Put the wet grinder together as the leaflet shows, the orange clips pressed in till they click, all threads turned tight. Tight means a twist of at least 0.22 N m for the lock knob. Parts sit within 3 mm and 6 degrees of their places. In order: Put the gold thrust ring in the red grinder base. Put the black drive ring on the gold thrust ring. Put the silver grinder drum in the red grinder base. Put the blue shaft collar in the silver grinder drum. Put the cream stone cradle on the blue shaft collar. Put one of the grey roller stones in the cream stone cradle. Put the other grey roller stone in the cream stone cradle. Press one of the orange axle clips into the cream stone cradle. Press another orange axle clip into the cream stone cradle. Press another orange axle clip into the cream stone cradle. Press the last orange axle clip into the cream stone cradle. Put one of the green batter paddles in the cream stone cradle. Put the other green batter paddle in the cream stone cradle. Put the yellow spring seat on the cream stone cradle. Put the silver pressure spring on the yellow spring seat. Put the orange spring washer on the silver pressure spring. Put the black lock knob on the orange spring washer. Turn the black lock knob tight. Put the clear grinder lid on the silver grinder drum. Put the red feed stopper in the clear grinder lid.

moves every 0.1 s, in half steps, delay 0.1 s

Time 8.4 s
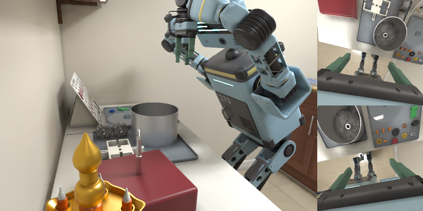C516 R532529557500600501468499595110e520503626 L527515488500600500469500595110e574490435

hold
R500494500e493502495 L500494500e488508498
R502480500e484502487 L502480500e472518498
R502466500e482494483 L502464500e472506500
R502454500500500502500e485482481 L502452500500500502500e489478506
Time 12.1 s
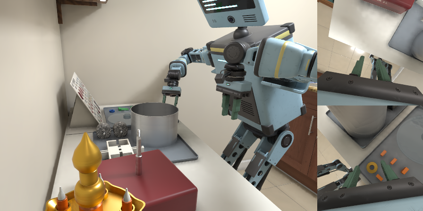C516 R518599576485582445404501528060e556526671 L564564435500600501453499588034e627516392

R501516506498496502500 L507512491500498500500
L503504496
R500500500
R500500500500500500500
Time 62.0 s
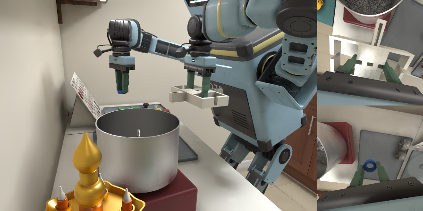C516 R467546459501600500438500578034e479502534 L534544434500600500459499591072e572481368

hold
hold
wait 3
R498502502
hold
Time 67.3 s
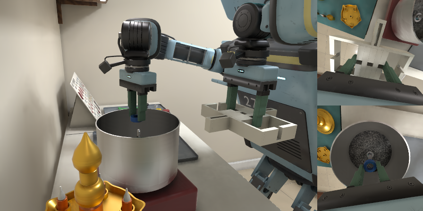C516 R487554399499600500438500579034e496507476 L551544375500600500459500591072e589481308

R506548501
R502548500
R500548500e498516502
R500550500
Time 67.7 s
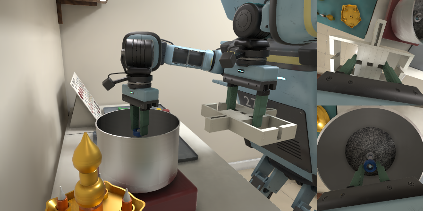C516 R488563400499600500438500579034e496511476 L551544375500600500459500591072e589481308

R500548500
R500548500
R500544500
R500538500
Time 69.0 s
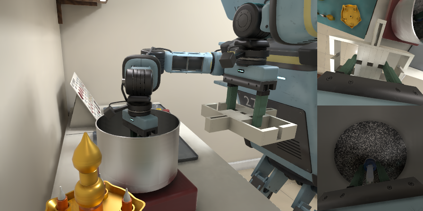C516 R487581399499600500438499579035e495519476 L551544375500600500459500591072e589481308

hold
R500498502
R500488500
R500474500
R500454500
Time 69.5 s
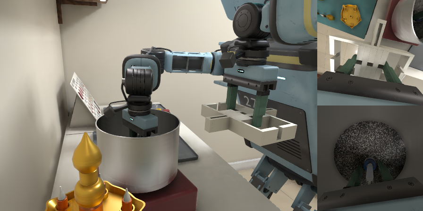C516 R487580400499600501438499579045e495519476 L551544375500600500459500591072e589481308

R500434500500500500513e503462507
R502420500e504456501
R500416502e506456503
R496416510500500500500e505460507
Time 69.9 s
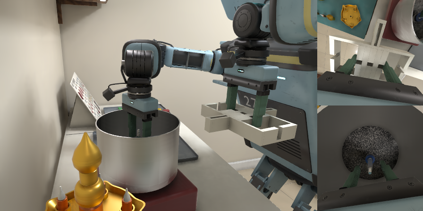C516 R487566400499600500438499579058e496512476 L551544375500600500459500591072e589481308

R492418523500502500500e505458519
R483434556500506500500
R474450587500508500500
R467466606500510500500
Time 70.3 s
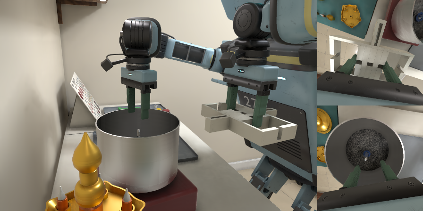C516 R485548408499600500440499580058e496503487 L551544374500600500459499591072e589481308

R466476612500510500500 L498498502
R465490616500510498500e512502603 L489496502
R465504616500512498500e519504600 L477496504
R466522614500512500500 L456494507
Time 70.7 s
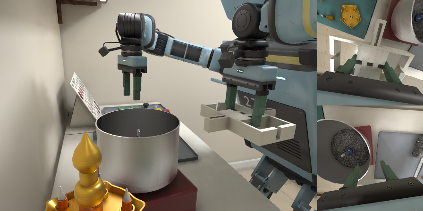C516 R478544434499600500447500585058e499503509 L549544375500600500459500591072e587481309

R464536610500510500500 L435494512
R465550604502510498500 L412492517
R468558600502510500500 L396490518e440502547
R470564601500508500500 L390494517e439502555
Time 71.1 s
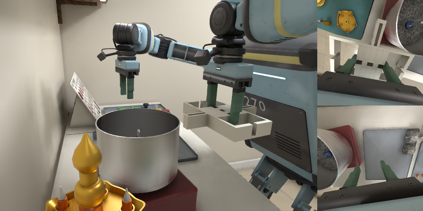C516 R471551455500600500453500588058e503509524 L536543377500600500459500591072e579482314

R470564601500508500500 L390498519e436510559
R468564598500510500500 L389504521e436518561
R468564598500510500500 L392510519e437524563
R470564599500510500500 L408516516e449526555
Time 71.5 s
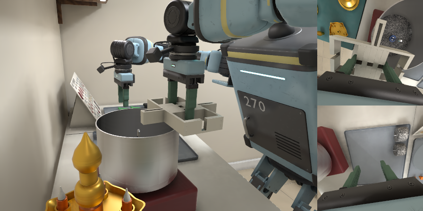C516 R465565477500600500460500591058e511516538 L512543382500600500459500591072e565484327

R470562599500510500500 L427516511e460520548
R470562599500510502500 L450512506
R471558593500508502500 L471506506
R475552581502508500500 L488502502
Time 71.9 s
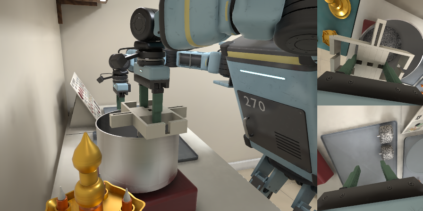C516 R458580499500600499467501594058e519521547 L495547384500600500459500591072e556489337

R480540566502506500500
R487528543500504500500
R492516525 L502498500
R496506512
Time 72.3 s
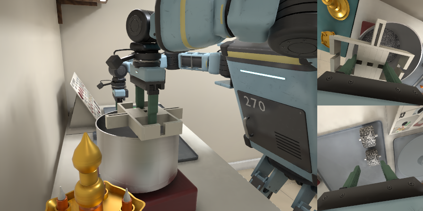C516 R454589514501600500471501596058e521524550 L493547385500600500459500591072e555490338

R499502504
hold
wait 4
R500498498
hold
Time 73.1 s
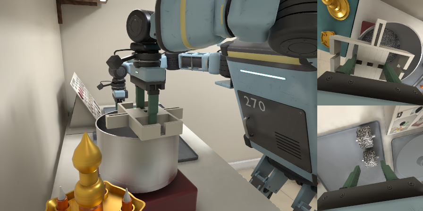C516 R454590515500600500471500596058e522524550 L494547385500600500459500591072e555490338

hold
hold
L496498510
L491500521
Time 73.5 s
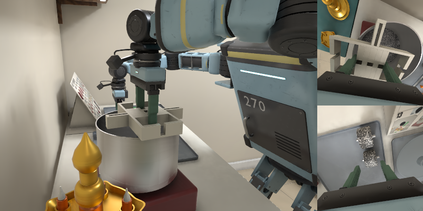C516 R454590515500600500471500596058e521524550 L493547385500600500459500591072e555490338

L484504536
L481506546500498500500
L480506549
L481508544
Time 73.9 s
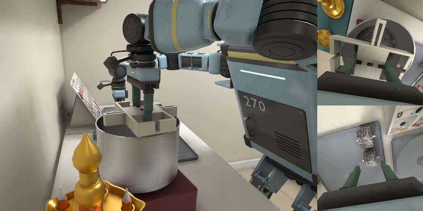C516 R454590515500600500471500596058e521524550 L489549394500600500458500591072e551492348

L488518526
L496530510
L500536500
L500534498
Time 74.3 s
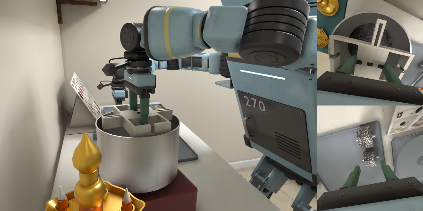C516 R454590515500600500471500596058e521524550 L488554398500600500458500591072e549494351

L500534500
L500534500
L500534500
L500534500
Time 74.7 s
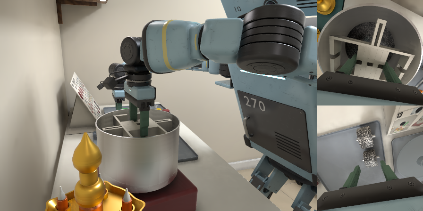C516 R454590515500600500471500596058e521524550 L488563398500600500458500591072e547499350

L502534500e496510501
L502534500
L502534502
L502534500
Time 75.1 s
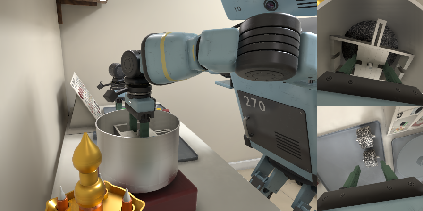C516 R454590515500600500471500596058e521524550 L488570398500600500458500591072e547502350

L502528500
L502522500
L500516502
L500512502
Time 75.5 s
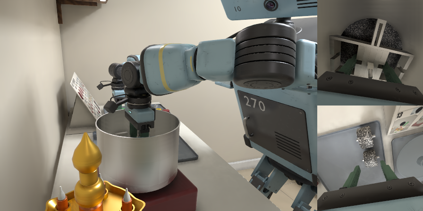C516 R454590515500600500471500596058e521524550 L488577398500600500458500591072e546506350

hold
L502500500
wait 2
R502508500 L502502500500500500511
R504518501 L502500500
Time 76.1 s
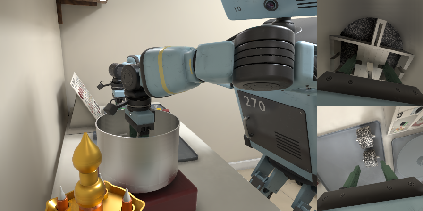C516 R454590515500600500471500596058e521524550 L488578398500600500458500591072e546506350

R506532501 L502492500
R508544501 L500478500
R506544501e496504497 L498460500
R502538500 L500440500
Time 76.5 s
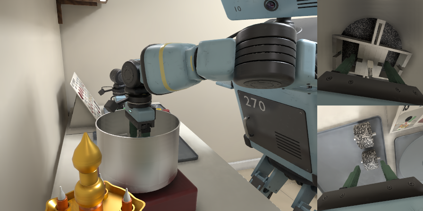C516 R455598515501600500471500596058e522526550 L488575398500600500458500591083e546505350

R500526500 L500426498
R502518500 L502420498500500500460
R500510500 L508424489500502498460e515458496
R500504500500500500460 L517428472500506498466
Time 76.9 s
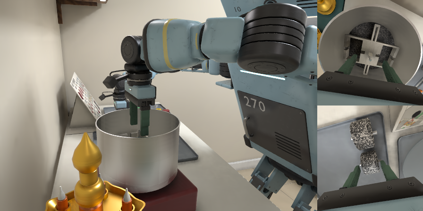C516 R455603515500600500471500596058e521526549 L488558398500600500458500591067e548498350

R500502500500500500460 L531440444500514500500
R500502498500500500460 L545454420500520500500
R500500498500500500490 L551458409500522500500
R500500498500500500490 L553460407500524500500e559474418
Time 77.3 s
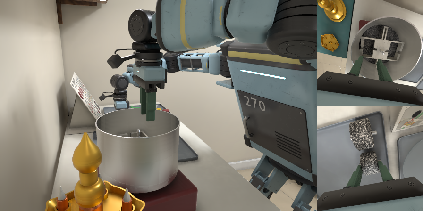C516 R455603515500600500471500596045e521526549 L497545381500600500471500596040e558489334

R500500498500500500490 L553460407500524500500
L553462407498522498500
L553464409498522498500
L548464414500522500500
